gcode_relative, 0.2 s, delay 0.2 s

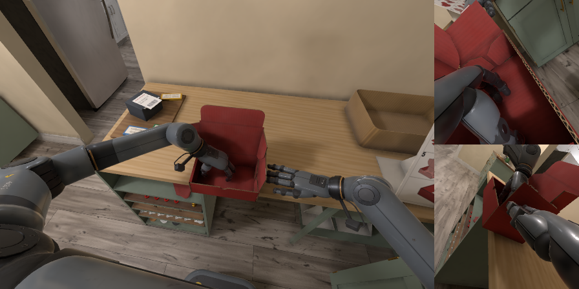R 428 -158 843, 9 27 -96, 30 91 28, 26, tips 58 103 74, 33 141 98, 6 150 105, -22 144 97. L 464 85 818, 1 0 -100, -12 99 0, 62, tips 16 -5 124, 27 -85 124, 6 -83 124, -13 -40 67. Base. Head 12 50. Camera 123 14 1409, 63 13 -77, 21 -98 0

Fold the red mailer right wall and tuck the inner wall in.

T1 G91 G1 X9.1 Y13.9 Z6.1 A-4.8 B0.8 C6.2 S30.9
T2 G91 G1 X0.0 Y0.0 Z0.0 A0.0 B0.0 C0.0 S59.9
T2 M100 (index) -0.2 -1.0 0.8
T2 M100 (middle) 0.0 -3.0 -0.3
